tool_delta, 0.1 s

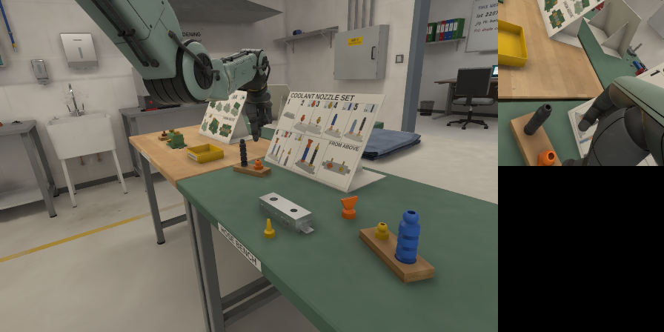R 13 210 938, 0 100 0, 19 0 98, 29, tips 20 23 149, 19 89 150, 8 53 90, -13 48 80. Camera 1200, -3 33 94, 100 8 0

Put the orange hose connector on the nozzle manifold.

R500501506500500500501t500500500i500500500m500500501r499500500
